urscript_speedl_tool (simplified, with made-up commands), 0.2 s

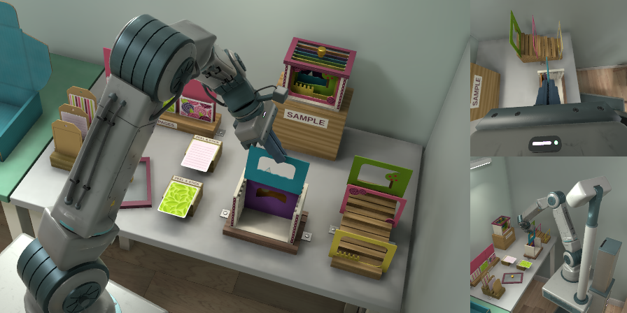R 155 929 923, 57 81 -17, -29 0 -96, 2. Camera 1158, 5 71 70, 100 -7 0

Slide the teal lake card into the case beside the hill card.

speedl(in_tool([-0.008, 0.002, 0.017, 0.01, 0.09, 0.01]), a=5)
rq_move(255)
